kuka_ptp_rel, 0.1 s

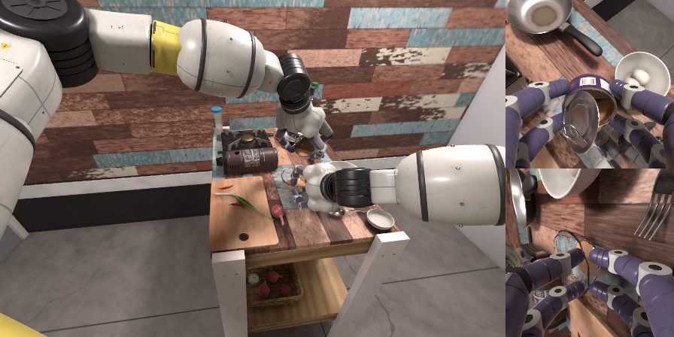R joints 104 19 -116 104 -139 45 85, 846 53 900, 68 37 -63, -55 -31 -77, 6, tips 29 -20 234, 29 12 234, -29 12 234, -29 -21 234. L joints 119 18 -119 84 -86 52 -39, 929 72 1034, 53 -15 -84, -28 -96 0, 59, tips 30 42 235, 29 -43 234, -29 -43 235, -29 42 234. Torso joints 574. Camera 154 27 1456, 78 25 -58, 31 -95 0

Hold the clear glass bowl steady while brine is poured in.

R: GRIP(0.0)
L: GRIP(44.1)
